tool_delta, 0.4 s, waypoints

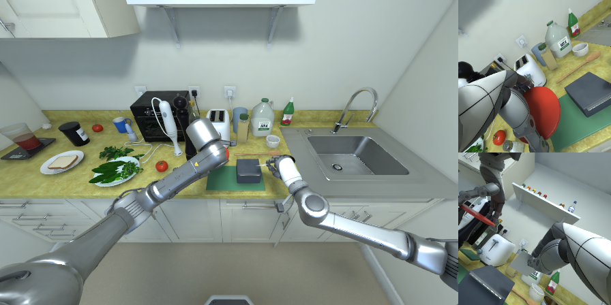R 167 459 448, -25 57 78, -17 -82 55, 0, tips 18 45 134, 18 55 135, 7 48 68, -11 46 60. L -52 440 489, 3 99 11, 0 11 -99, 104, tips 8 17 128, 25 -118 132, 6 -119 132, -11 -117 130. Base. Head 0 41. Camera 656, 0 66 75, 100 0 0

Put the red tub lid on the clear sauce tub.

R500500500t500523490i505471485m500500501r500499501 L500500500500500500500t498499500i499500501m500500500r500501500 B500500500
